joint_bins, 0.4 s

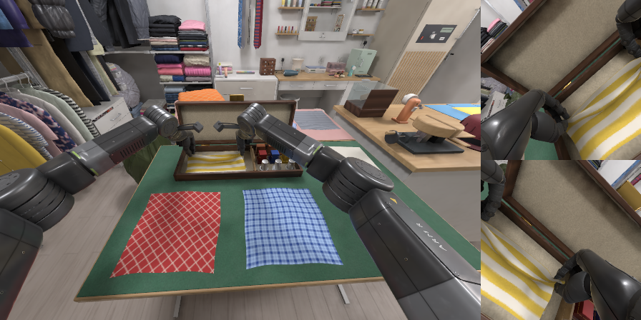R joints 92 10 -72 57 51 -72 40, 713 -39 860, -1 -1 -100, 99 11 -2, 0, tips 13 39 124, 20 52 125, 7 45 62, -10 43 56, -22 42 51. L joints 95 29 -79 66 64 -64 33, 712 175 858, -1 -1 -100, -99 11 1, 0, tips 17 -42 123, 25 -53 126, 6 -52 123, -11 -43 56, -22 -42 51. Torso joints 178. Base. Head -3 30. Camera 173 -4 1269, 77 -4 -64, -5 -100 1

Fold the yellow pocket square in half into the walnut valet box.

126 114 129 94 128 144 112 0 128 128 128 128 128 128 128 128 128 128 128 128 128 128 128 123 115 129 100 129 139 114 0 128 128 128 128 128 128 128 128 128 128 128 128 128 128 128 128 128 128 128 128 128
